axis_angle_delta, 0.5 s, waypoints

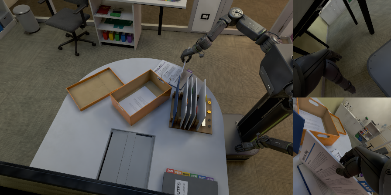R 585 -257 962, 0 -1 -100, 98 -20 0, 10, tips 13 28 104, 17 51 105, 3 50 105, -10 51 102, -23 53 91. L 106 245 502, 0 0 -100, -100 0 0, 81, tips 13 10 103, 18 -89 104, 3 -90 105, -11 -90 102, -24 -88 86. Base. Camera 889 739 1914, -1 -57 -82, -100 0 1

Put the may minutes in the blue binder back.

right position: 0.0 0.0 0.0; rotation: 1.00 -0.08 0.00 0.8; gripper: 0.1; thumb: 0.0 0.5 0.0; index: 0.0 -0.4 0.0; middle: 0.0 -0.5 0.0; ring: 0.0 -0.5 0.0; little: -0.1 -0.4 0.0
left position: 0.0 0.0 0.0
base: 0.0 0.0 0.0
